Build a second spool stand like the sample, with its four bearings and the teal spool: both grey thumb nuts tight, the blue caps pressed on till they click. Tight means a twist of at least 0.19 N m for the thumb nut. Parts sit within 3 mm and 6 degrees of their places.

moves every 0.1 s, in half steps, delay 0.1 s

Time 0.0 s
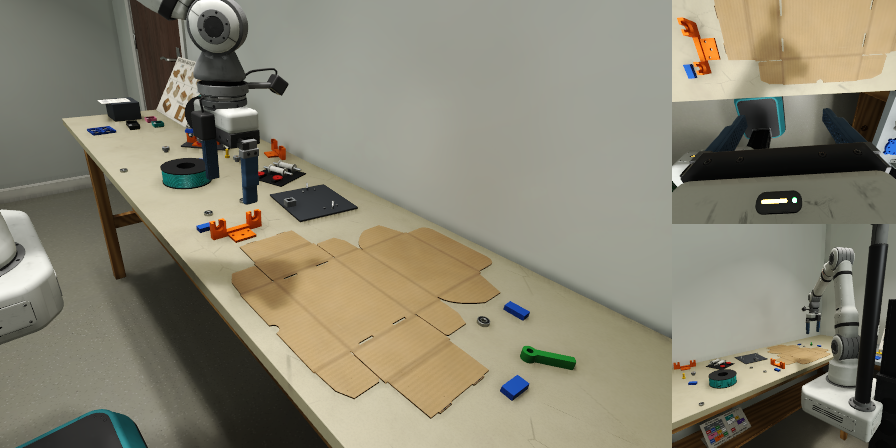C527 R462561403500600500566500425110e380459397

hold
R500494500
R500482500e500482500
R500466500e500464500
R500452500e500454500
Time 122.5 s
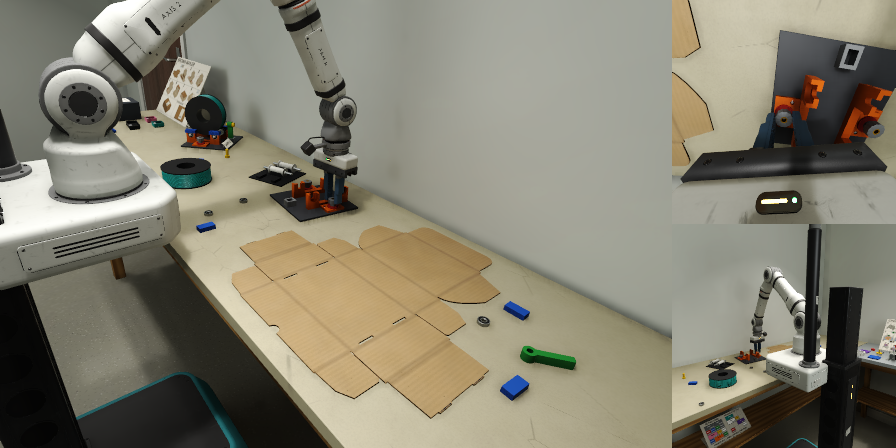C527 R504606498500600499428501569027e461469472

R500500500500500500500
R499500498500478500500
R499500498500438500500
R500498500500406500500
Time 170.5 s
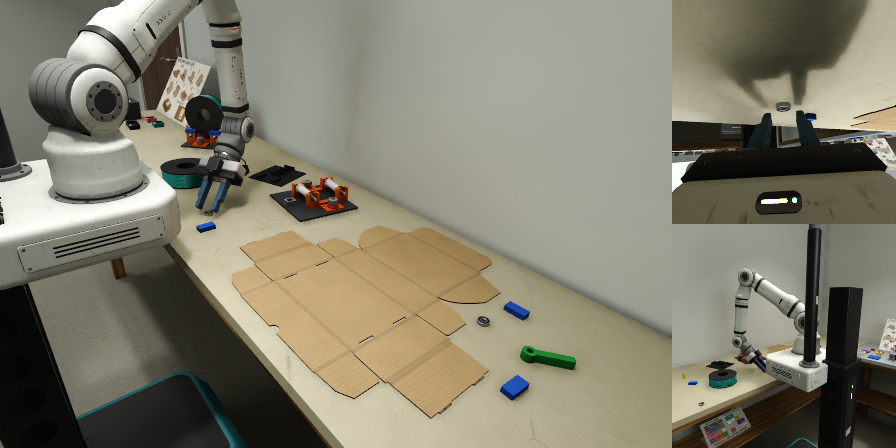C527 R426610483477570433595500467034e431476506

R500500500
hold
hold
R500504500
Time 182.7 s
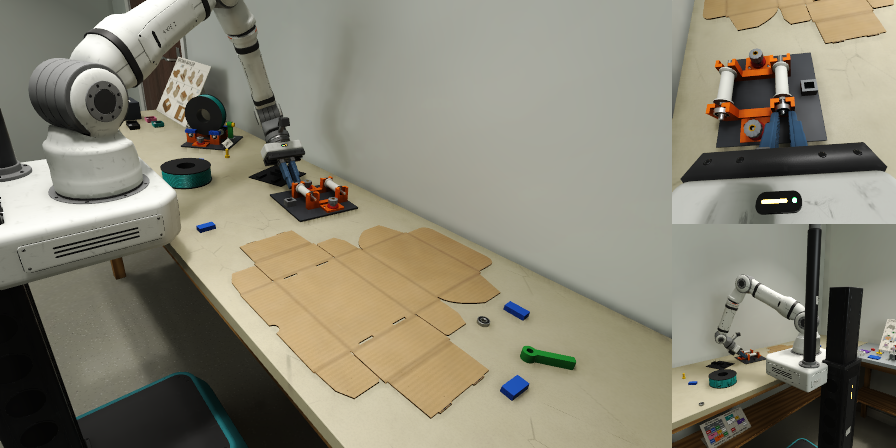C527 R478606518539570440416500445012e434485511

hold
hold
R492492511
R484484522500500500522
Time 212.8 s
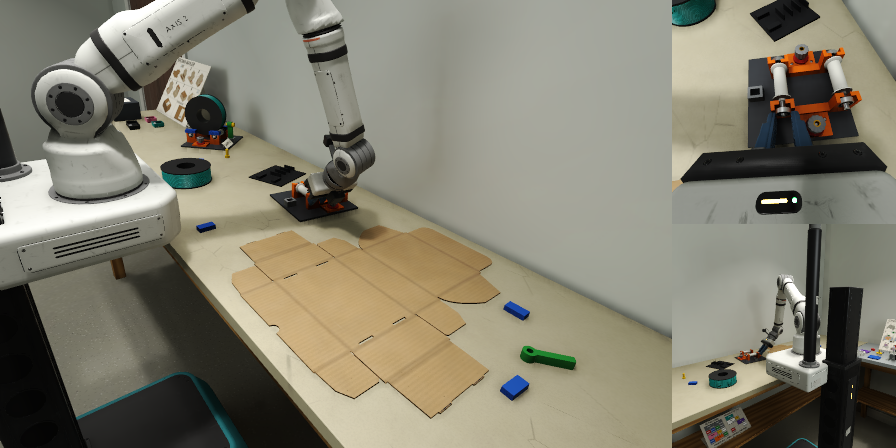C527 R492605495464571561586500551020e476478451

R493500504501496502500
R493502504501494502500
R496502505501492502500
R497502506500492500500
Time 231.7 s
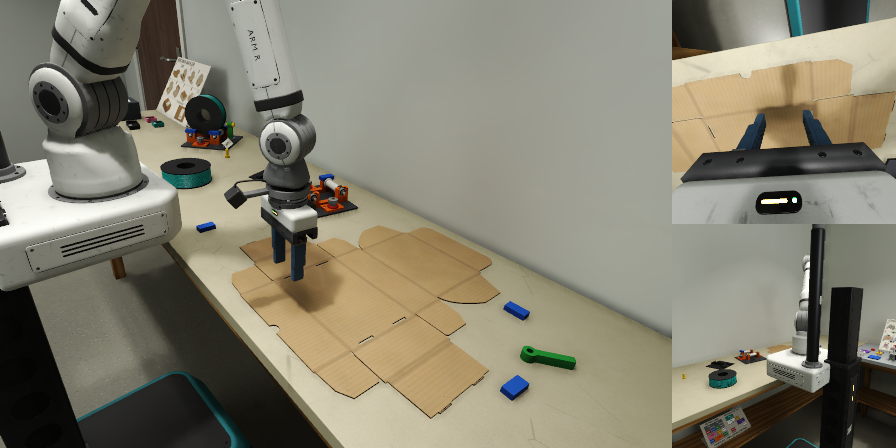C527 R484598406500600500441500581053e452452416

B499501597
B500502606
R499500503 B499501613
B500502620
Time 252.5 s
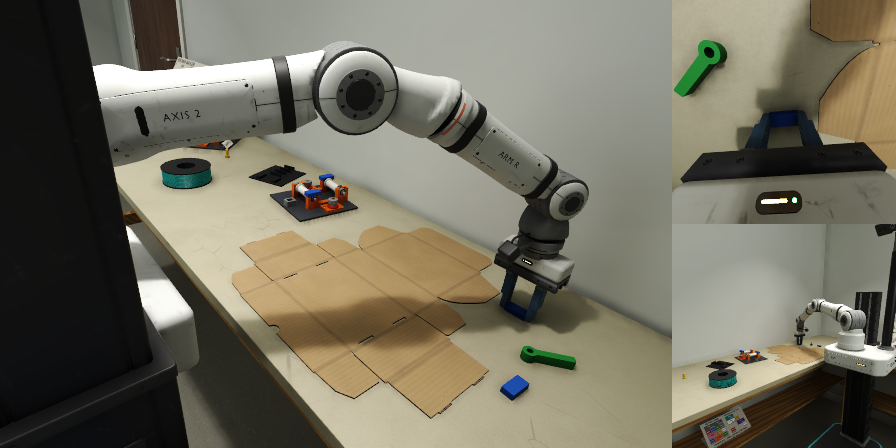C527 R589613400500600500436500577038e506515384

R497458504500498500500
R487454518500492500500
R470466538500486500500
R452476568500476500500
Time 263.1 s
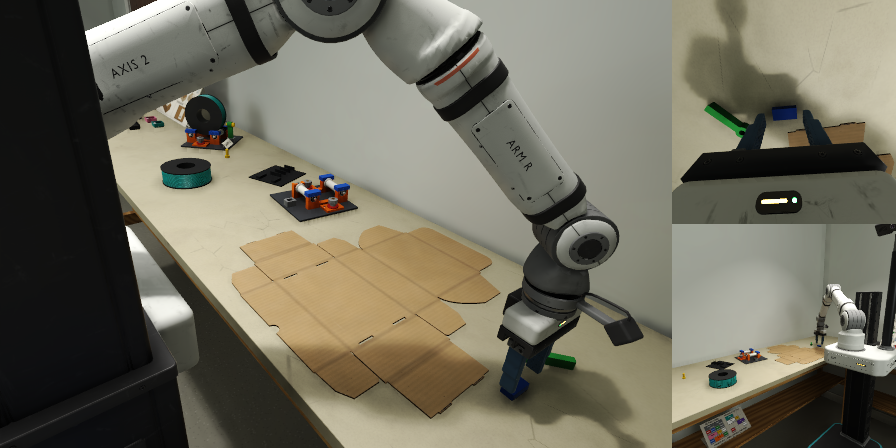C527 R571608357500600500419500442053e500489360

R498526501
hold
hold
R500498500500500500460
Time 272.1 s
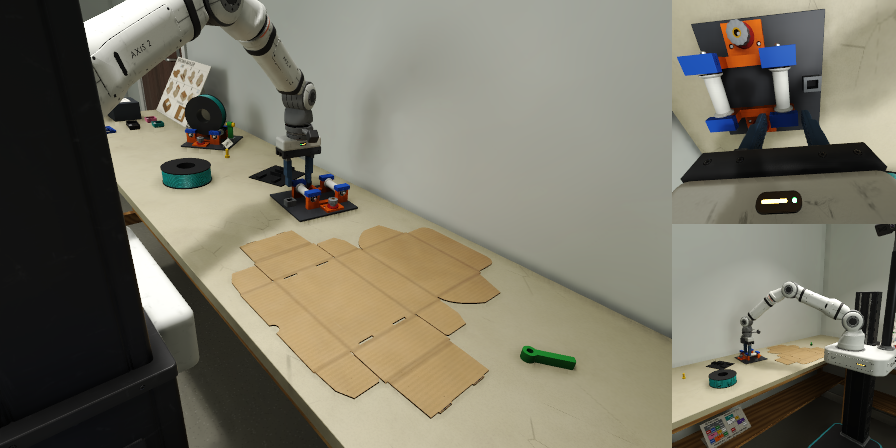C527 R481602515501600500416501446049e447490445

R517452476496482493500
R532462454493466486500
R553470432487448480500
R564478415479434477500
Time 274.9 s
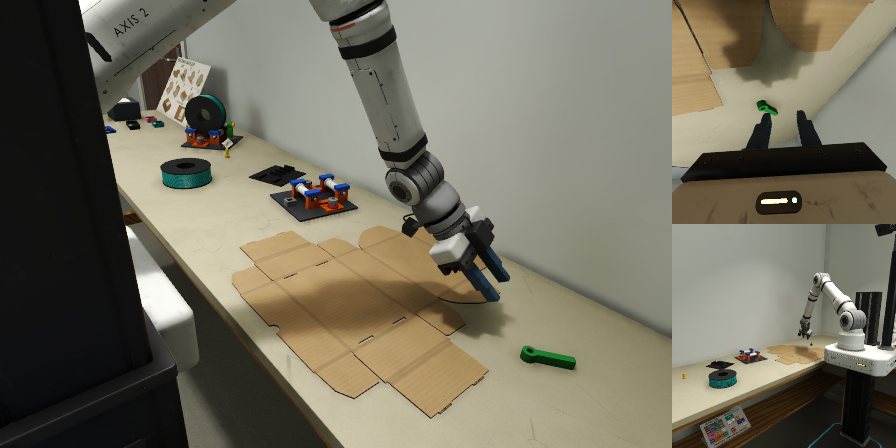C527 R574594387566572481552474582036e487473385

R549528434467462506500
R532528458478476505500
R514520484489488501500
R504506495
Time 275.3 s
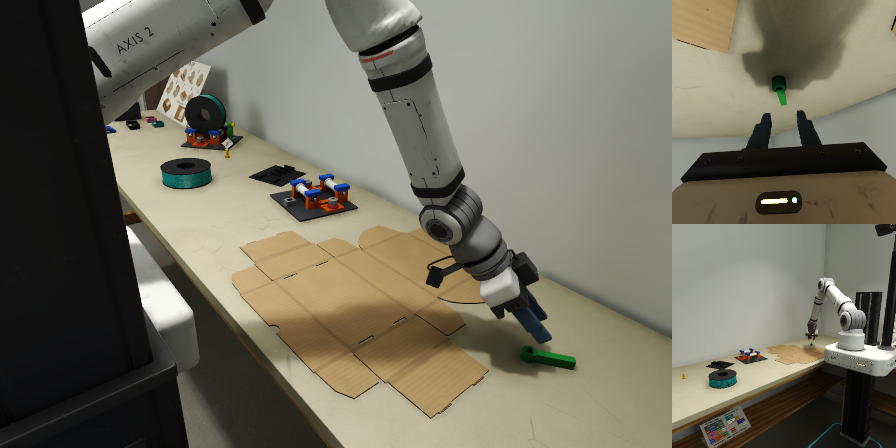C527 R585599372568571482527498596036e494480376

hold
hold
hold
hold
hold
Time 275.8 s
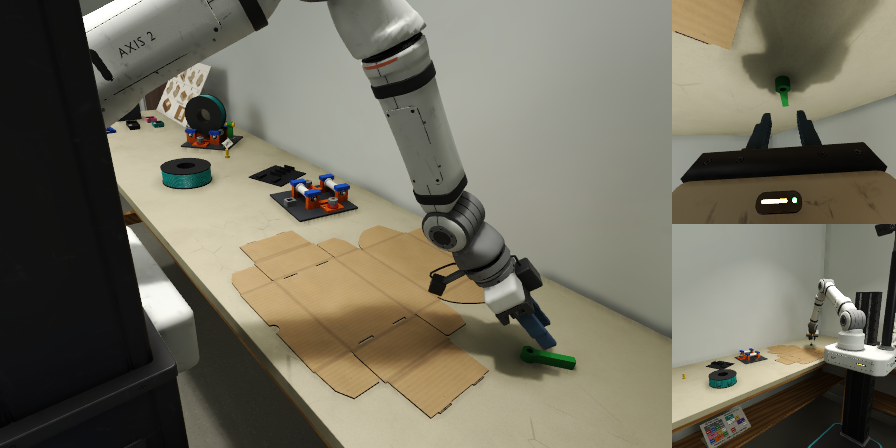C527 R585600372569571483525500597036e494481375

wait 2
R495516503
R489530506500498500500
R489542506
R493542504
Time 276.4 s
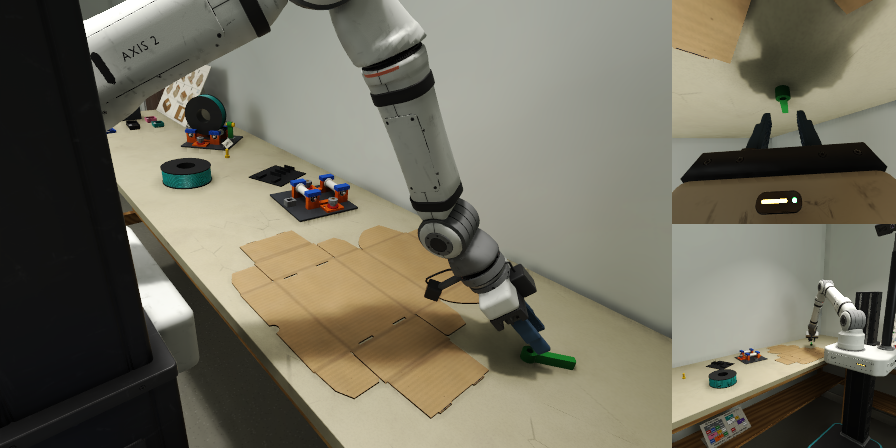C527 R584604372569571483524500597036e495483376

R496538502
R498530501
R500516500
hold
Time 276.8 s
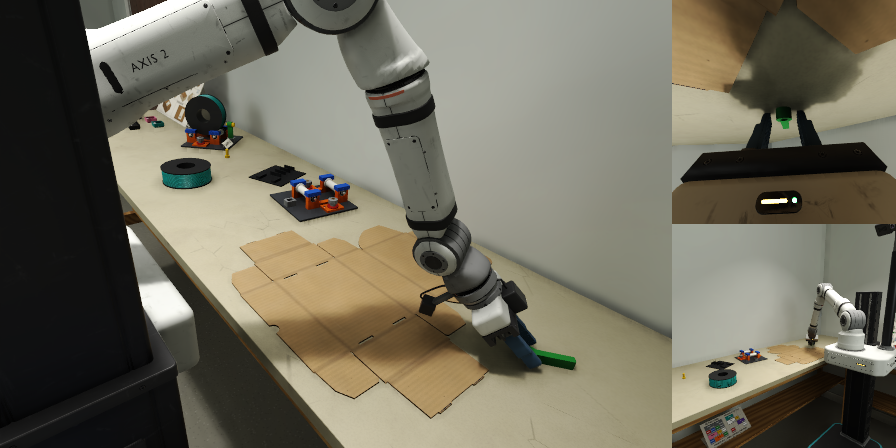C527 R583611373569571483524500597036e498488376

hold
R500500500500500500464
hold
hold
hold
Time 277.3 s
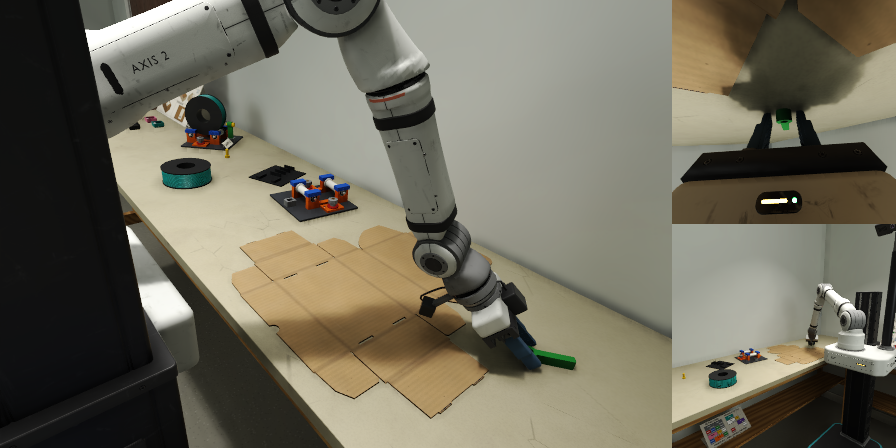C527 R584612373569571483524500597030e499489376

hold
hold
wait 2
R500480500
R496460502501502502500
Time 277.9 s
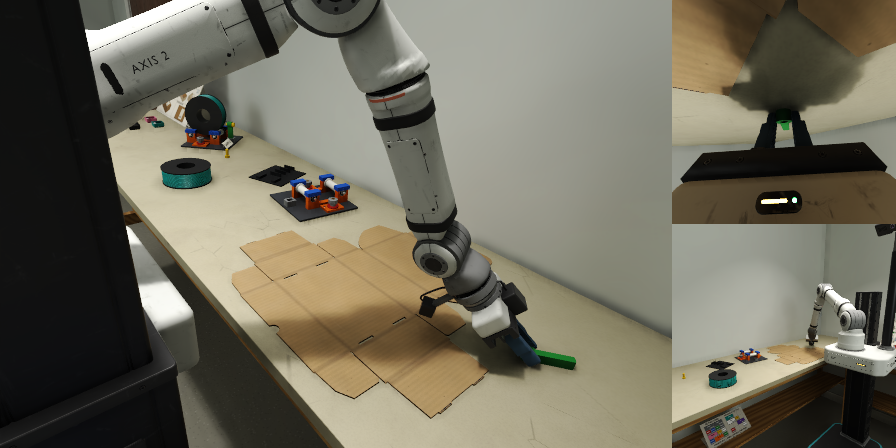C527 R584612373569571483524500597021e499489376

R489456510512510505500
R477470521526524507500
R467478533541538510500
R458478540549546513500
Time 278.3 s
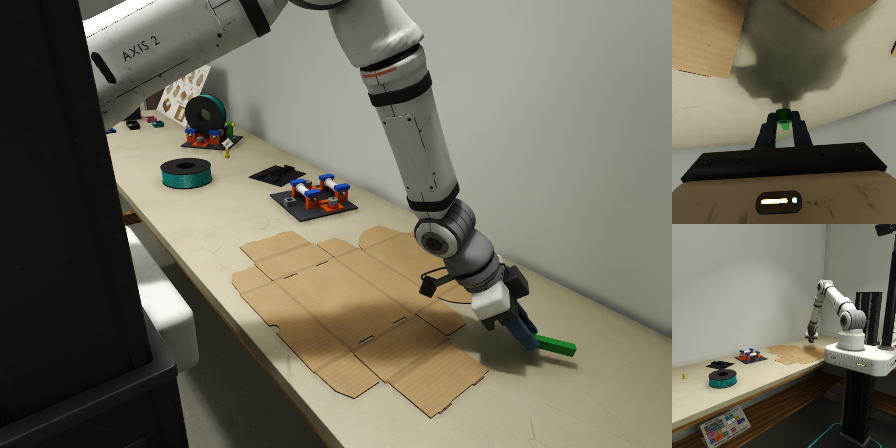C527 R581605375566574484532492594021e495482377

R455476544557550513500
R453478545559552514500
R457478543559552514500
R456480541557552513500
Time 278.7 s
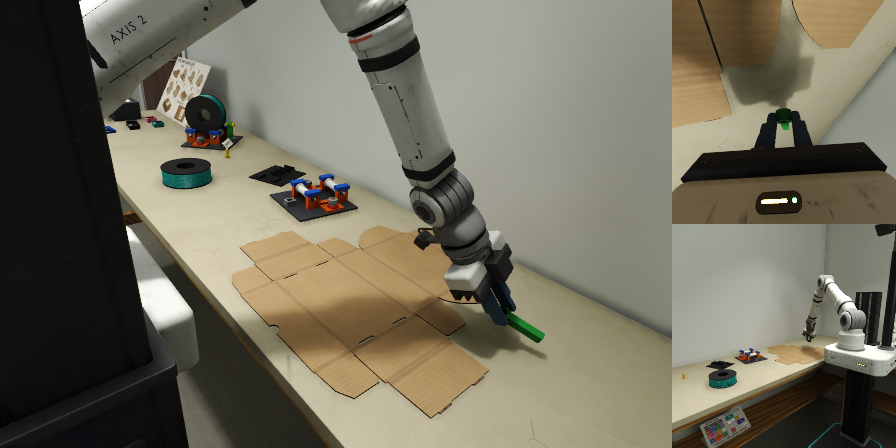C527 R573600383555584493563464569021e489474378

R456480541557552513500
R454480542558552512500
R456480541558552512500
R454480542558552512500
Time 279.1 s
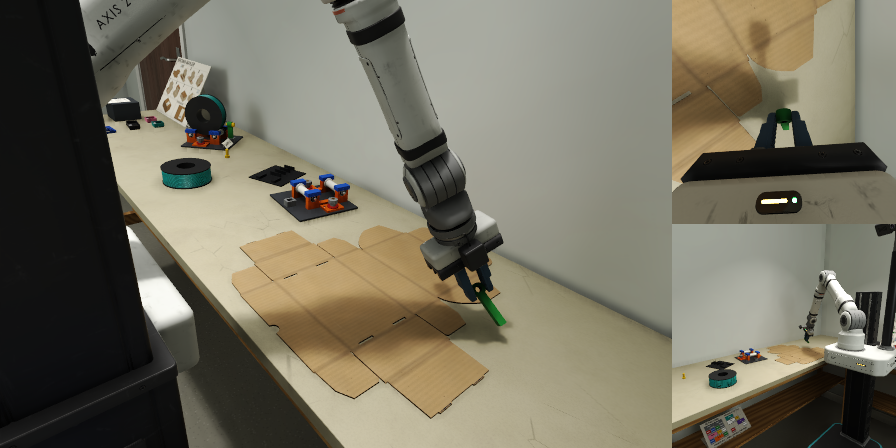C527 R564595392547588510585452522021e484467377

R454480542556552512500
R453480545556554512500
R453478545556554512500
R453478545556556512500
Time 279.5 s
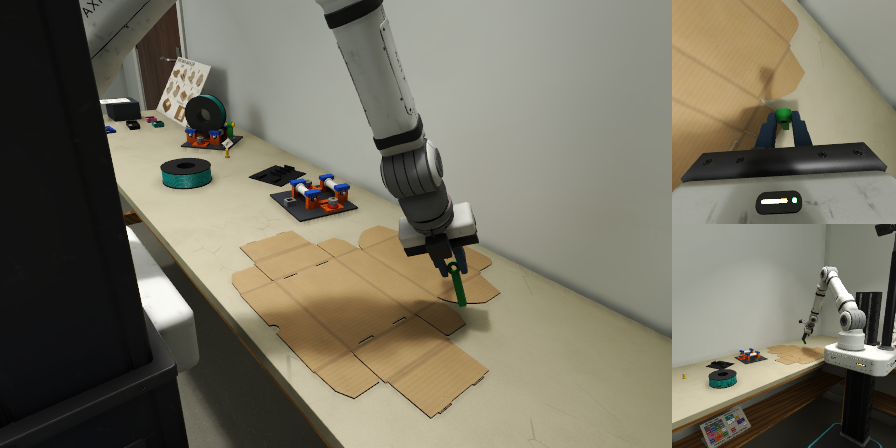C527 R554590402548583528586463464021e478461377

R452478547556556512500
R452478547552554509500
R459480542542546507500
R467484531532536506500
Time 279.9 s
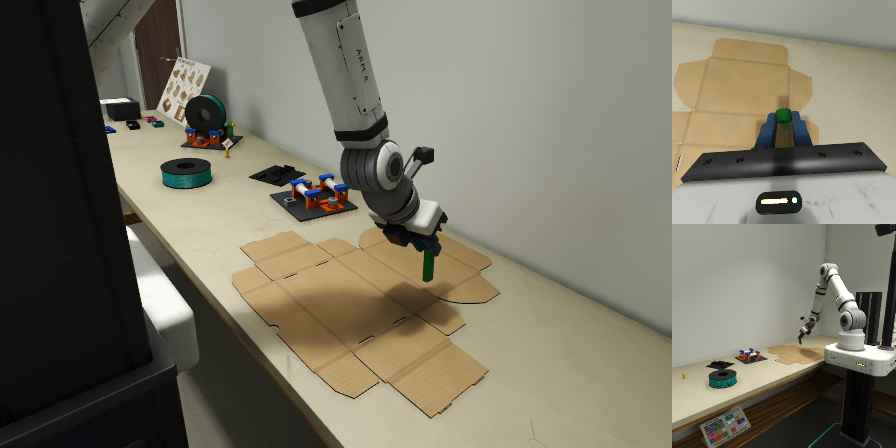C527 R545586410554575538568487428021e474458379

R482490518517520502500
R492496506
R498500501
R500502500500500500500
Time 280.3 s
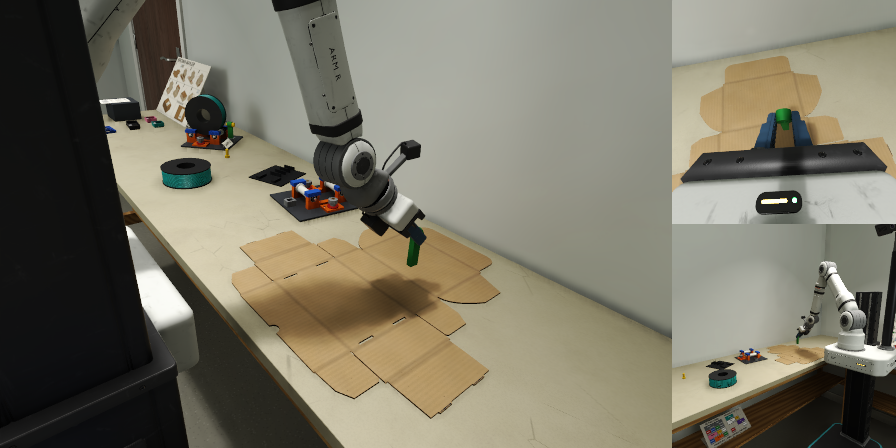C527 R541584415559571539555500416021e472456382

hold
R500500500
hold
B504500500
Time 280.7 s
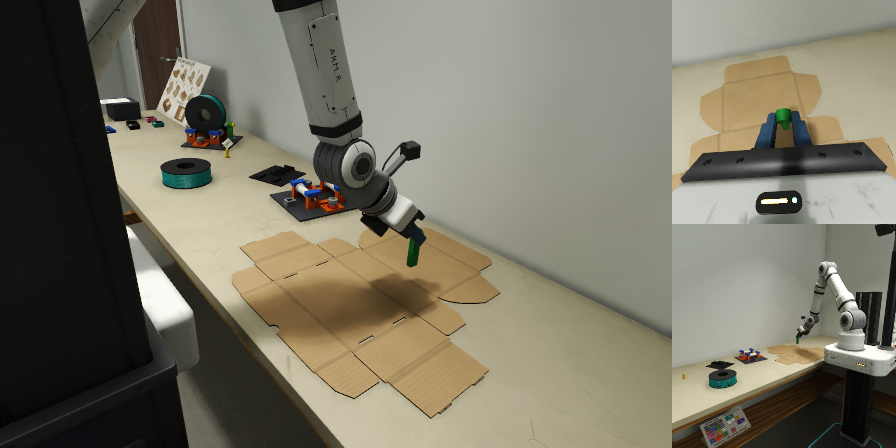C527 R541584415559571539555500416021e472457382

B510500499
B517500498
R498500501500500500500 B524500496
B531500494
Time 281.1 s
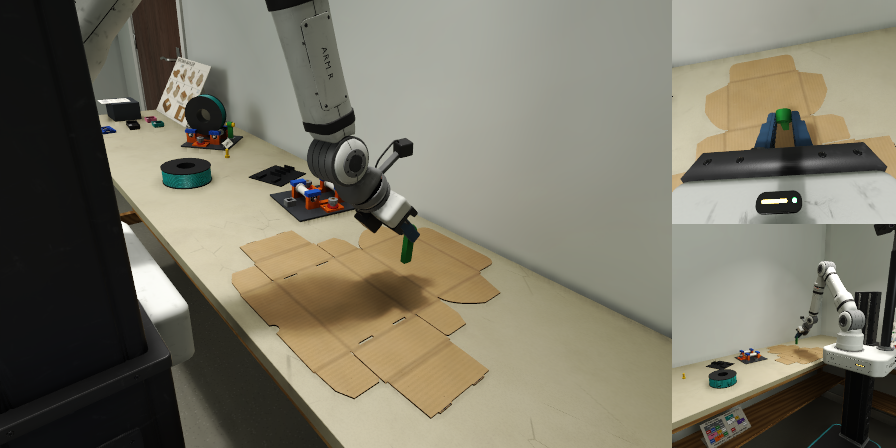C527 R538584418559571539555500416021e469456385

B538500492
B544499490
B549499489
B554500489
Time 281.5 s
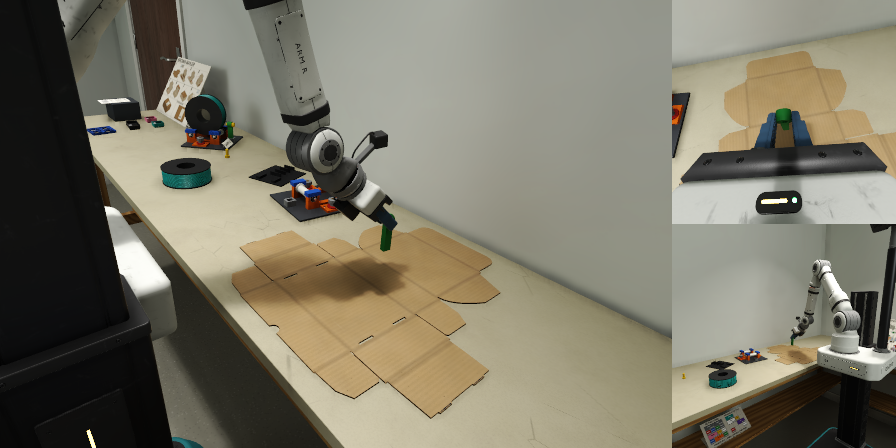C527 R528584430560571538554500416021e460457396

B558500489
B560500487
B562500486
B563499485
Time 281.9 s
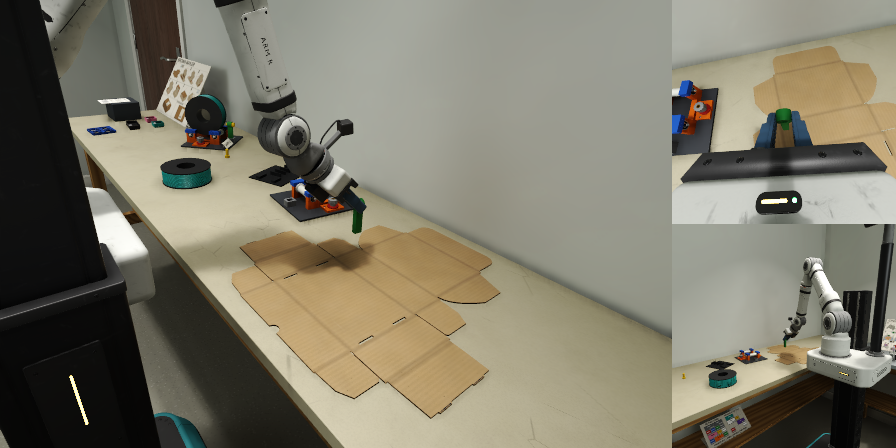C527 R514584447560571537553500415021e447457414

B563499484
B562499484
R500500500 B560499485
B557499485
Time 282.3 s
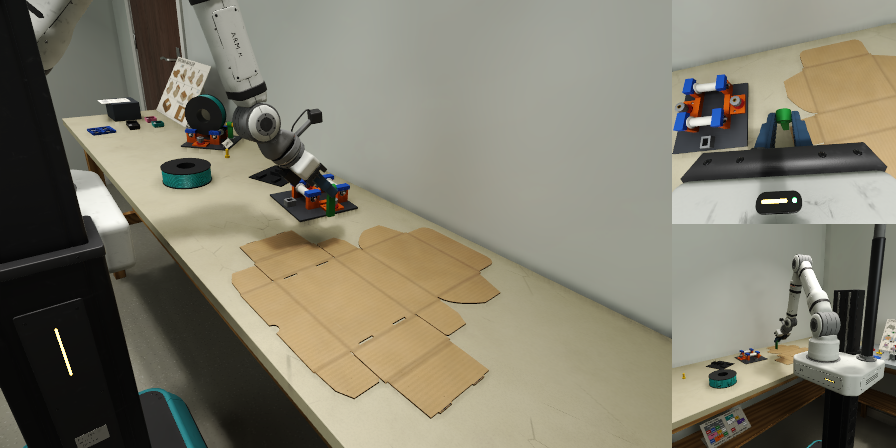C527 R500584464561571536551500414021e432457433

B553499486
B549499487
B544499488
B538499489
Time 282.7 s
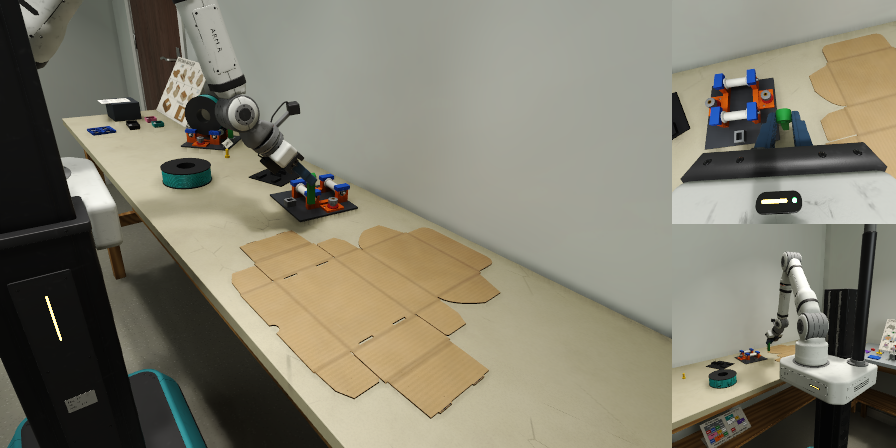C527 R489584479562571535549500413021e419457450

B531499490
B524499492
B517499494
B510499496
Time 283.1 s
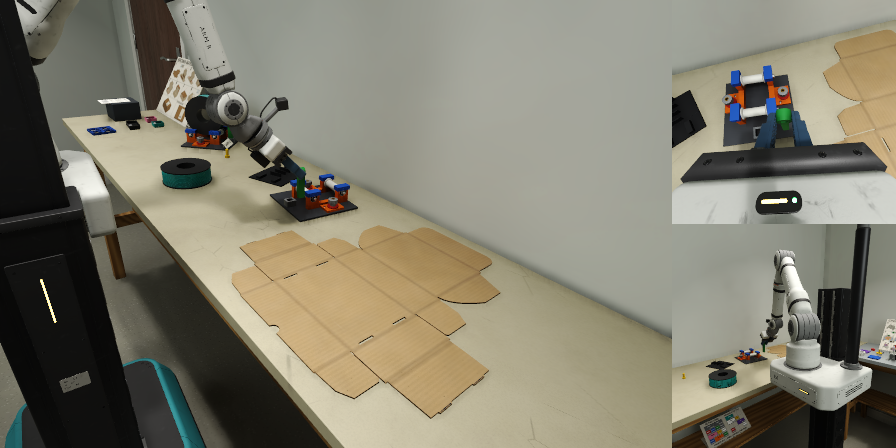C527 R483584487562571534548500412021e412457460

hold
hold
hold
R497488511500498500500 B500500500
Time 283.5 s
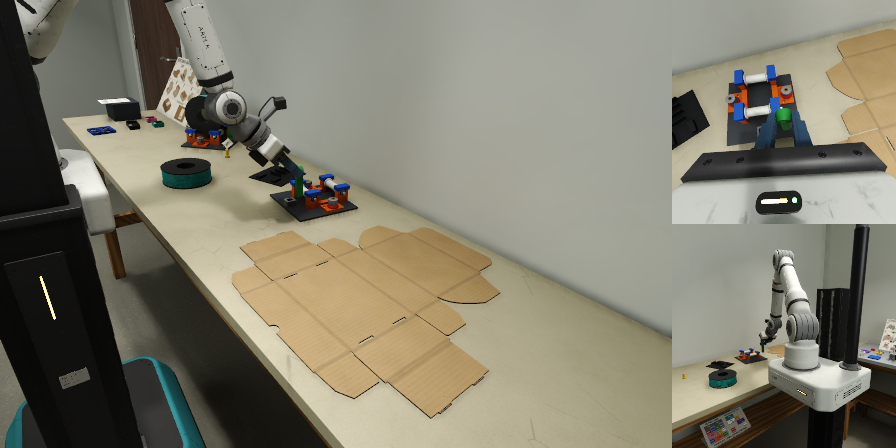C527 R482584488562571534548500412021e411457462

R491476523500496500500
R484478535500494500500
R482492543500494500500
R479512551500492500500
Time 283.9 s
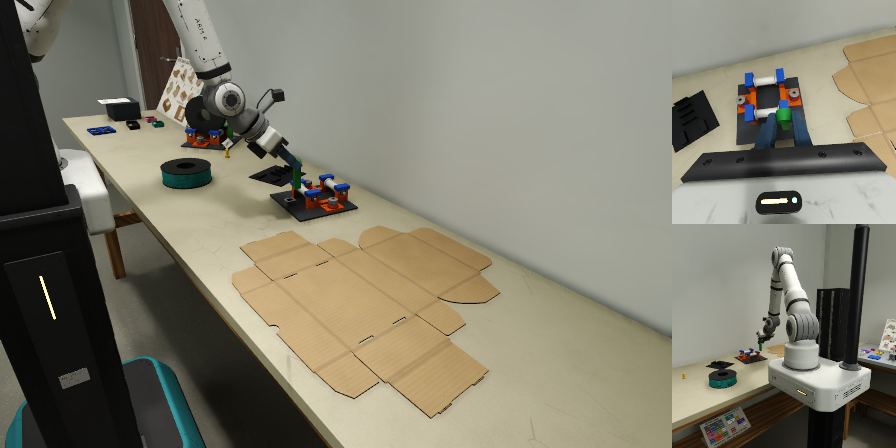C527 R480581493561571535550500414021e407454463

R479524554500492500500
R482530543500492500500
R489530526
R494522510
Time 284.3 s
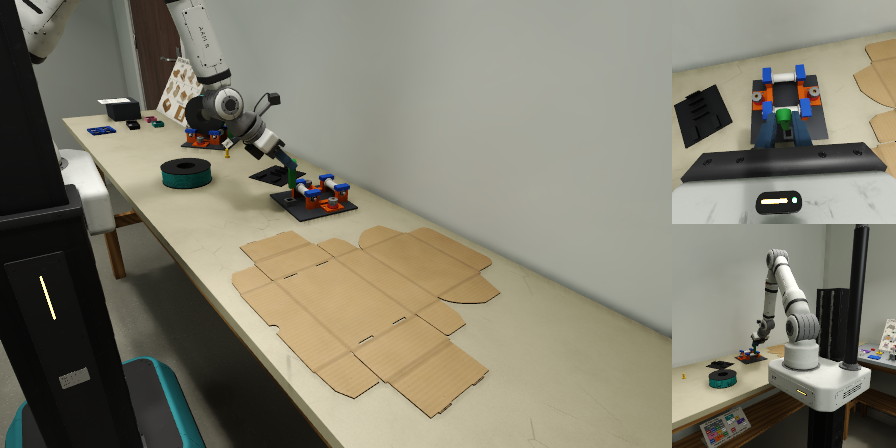C527 R476586503559571538555499416021e410458470

hold
hold
R500498500
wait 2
R500500500
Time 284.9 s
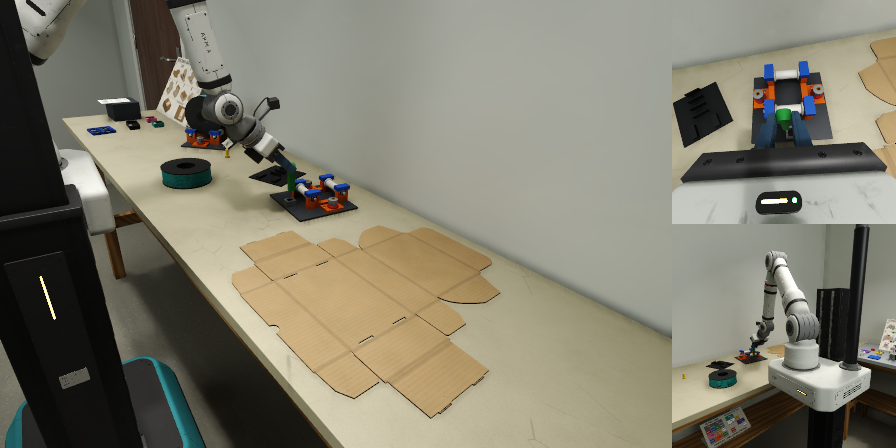C527 R476587504559571538555500416021e410458471

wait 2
R503508494506500511500
R506516486508500520500
R509520479508500525500
R509518482507500521500
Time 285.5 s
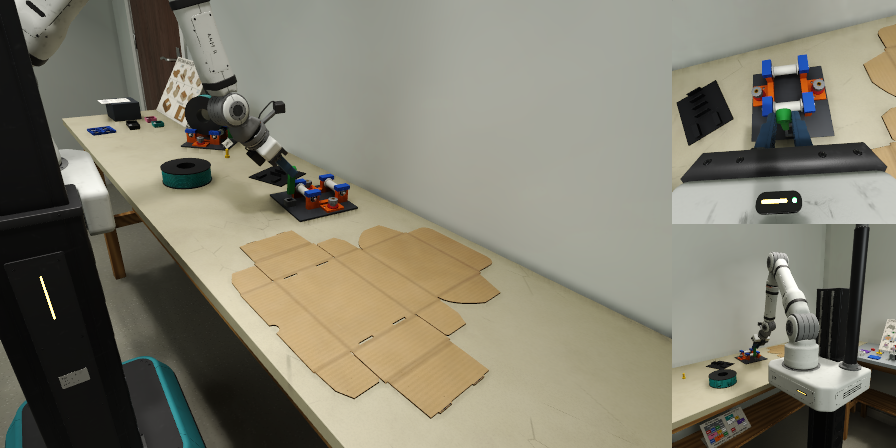C527 R477590502553574541554508416021e412459469

R505514488503500514500
R500512496
R500508500
hold
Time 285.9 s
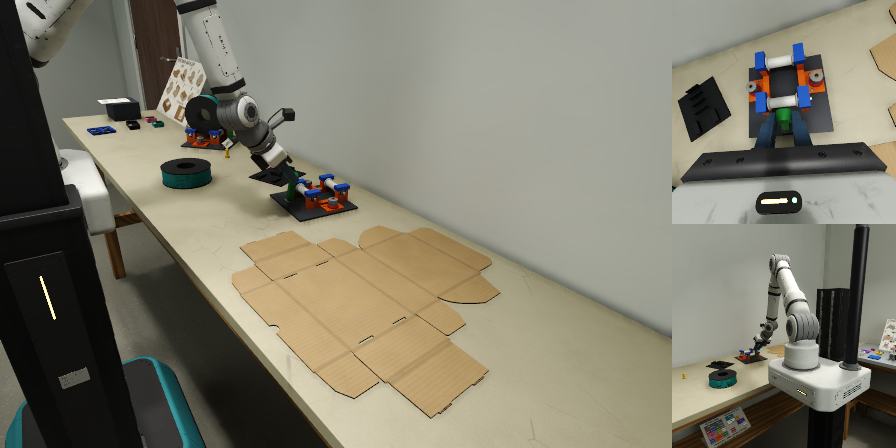C527 R477593500546578543553514417021e415461466

R502502499
R505502497
R508502498
R508502498499500498500
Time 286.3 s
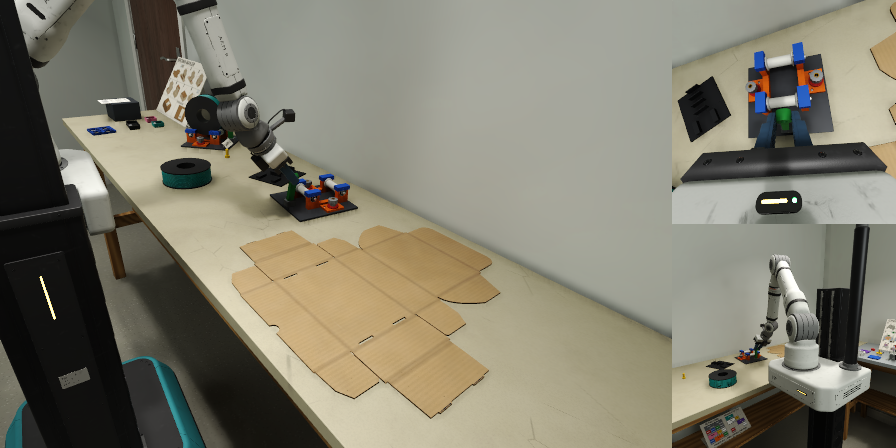C527 R478593500546578543553515417021e415462466

R503500501497500490500
R496500502494500480500
R491502505492500477500
R491504505492500480500
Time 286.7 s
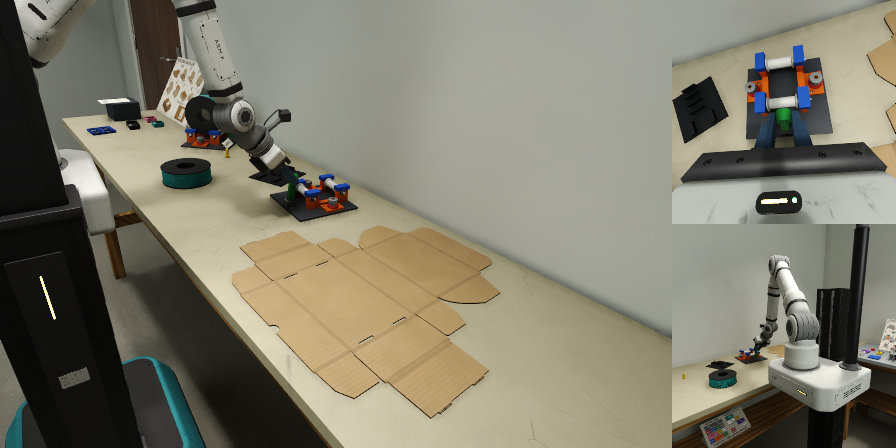C527 R477593500552575542554509417021e415462467

R492504502493500486500
R494504501
R496504500498500496500
hold
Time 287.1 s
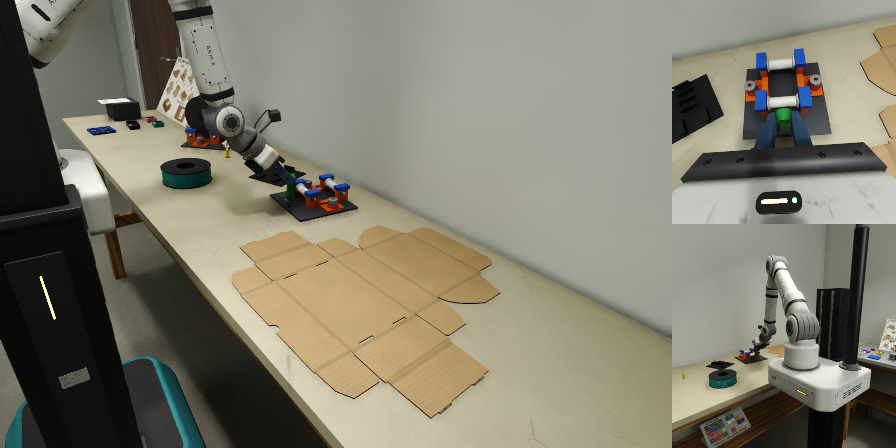C527 R476594500558572539555501416021e415463470

hold
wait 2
R498504501
R498508501
R500510500501500502500
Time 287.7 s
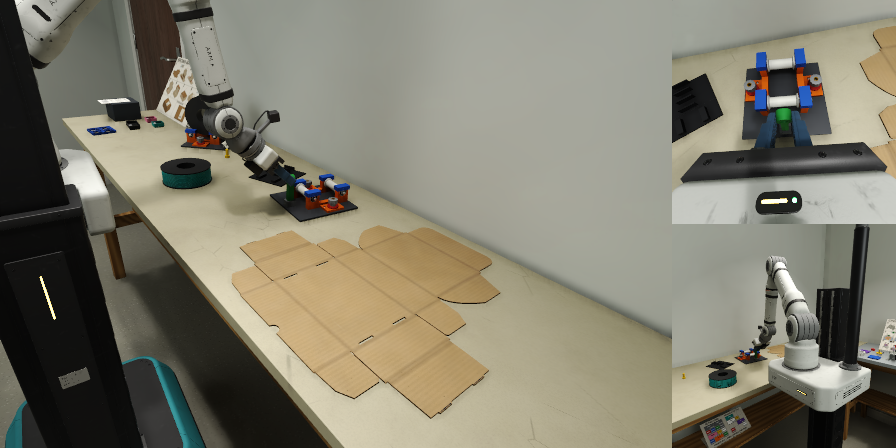C527 R476594500559571538555500416021e416463470

R499510498
R499510498
R498510501
R500500500500500500500
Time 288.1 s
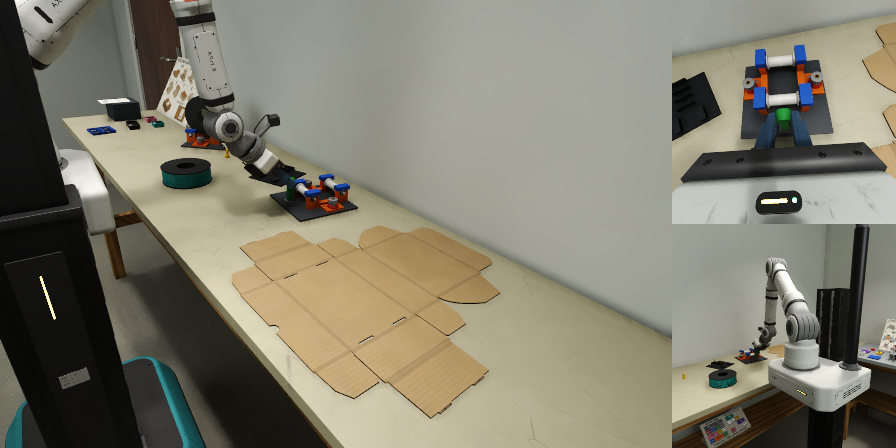C527 R476596500559571539555501416021e417465470

hold
R500500500
hold
hold
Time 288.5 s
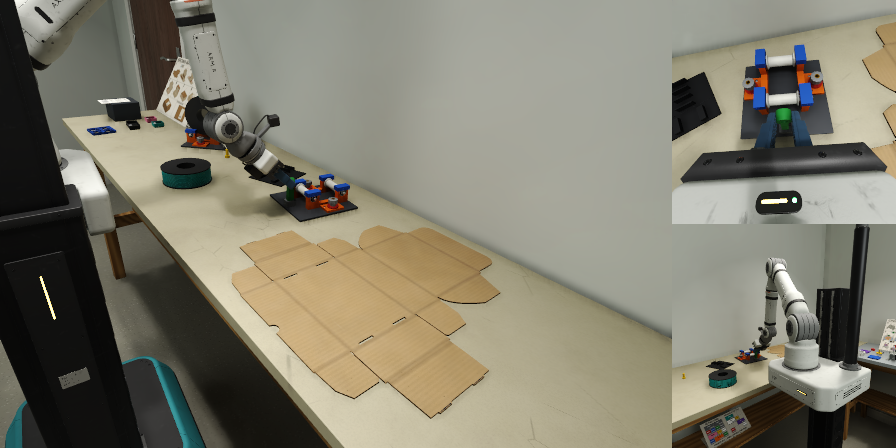C527 R476596500559571539555501416021e417465470

hold
R500500500498500501513
R498500501
hold
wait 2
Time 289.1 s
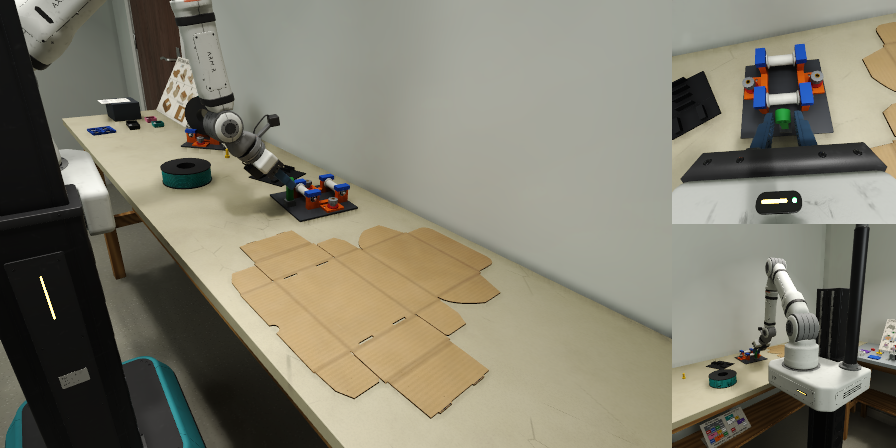C527 R475596500558571539555500416033e417465471

hold
R493482495
R484464490500500500494
R477454491497498499500
